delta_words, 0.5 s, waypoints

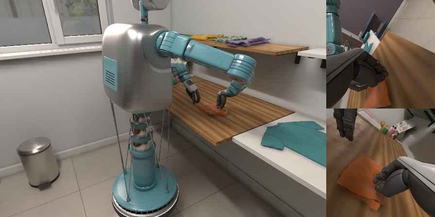R 335 512 1135, -10 99 9, -18 -11 98, 0, tips 12 41 122, 24 53 126, 3 56 126. L 182 479 1150, 27 96 -1, -46 14 88, 0, tips 12 -47 121, 24 -48 125, 3 -52 126. Base. Camera 1328, -1 41 91, 100 2 0

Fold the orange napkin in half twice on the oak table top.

R left 31 up 13 near 25 tipaway 1 cw 18 tipright 3 open 32t502483502i499517499m501514500 L right 33 down 9 away 18 tipnear 8 cw 5 tipleft 2t501501501i500499500m501502499 B500500500
